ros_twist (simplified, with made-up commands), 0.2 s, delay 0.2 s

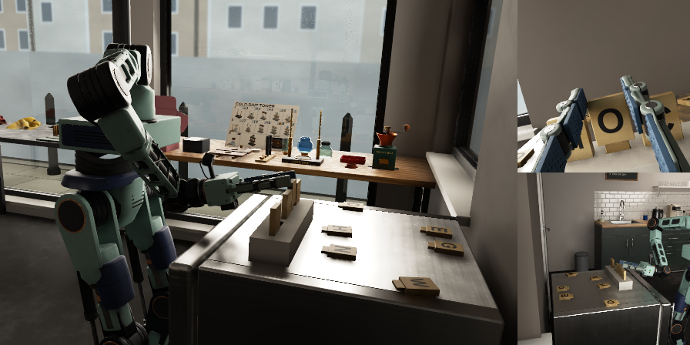R 488 -91 969, 97 1 25, 1 -100 1, 44. Base. Camera 700 -1046 1205, -27 94 -22, 96 28 4

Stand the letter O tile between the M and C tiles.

twist: {linear: {x: 0.000, y: 0.000, z: 0.000}, angular: {x: 0.00, y: 0.00, z: 0.00}}
gripper: {position: 0.035}
cmd_vel: {linear: {x: 0.000, y: 0.000}, angular: {z: 0.00}}
